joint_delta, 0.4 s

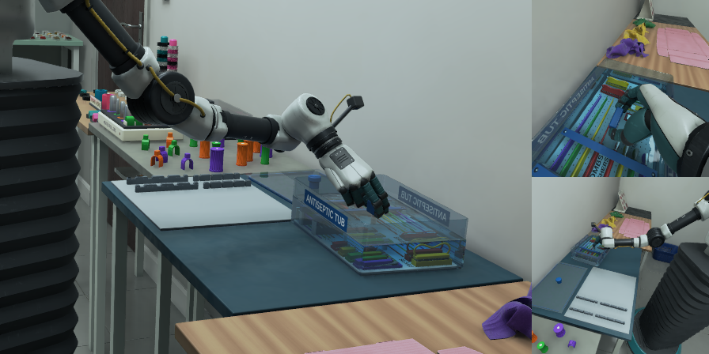R joints 34 12 45 -36 -67 129, 576 -479 77, 50 -17 -85, -37 -93 -4, 39, tips 15 18 125, 23 73 125, 6 72 125, -10 43 56, -22 42 51. Torso joints 448. Base. Camera -784 -1488 542, 70 67 -24, 70 -71 6

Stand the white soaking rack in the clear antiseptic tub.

R495503530513482481512t500493500i500507500m500508500r500500501l501499502
